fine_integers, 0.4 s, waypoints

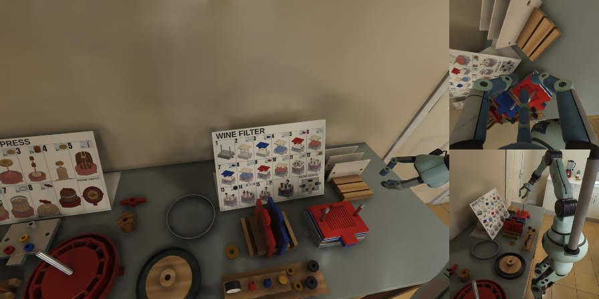R 380 -380 1033, 41 39 -82, -88 -6 -47, 26, tips 0 -21 147, 18 10 146, -18 10 146. Base. Head -9 44. Camera 51 197 1561, 71 -11 -69, -15 -99 0
38025,-38023,103318,-19375,16403,-879,2564,0,-2099,14663,1793,1037,14648,-1804,1027,14626,0,0,0,-1551,7626

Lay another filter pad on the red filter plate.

48138,-38295,102548,-21601,20457,210,2541,0,-2108,14663,1739,994,14586,-1819,1024,14622,-2,2,0,-1551,7626
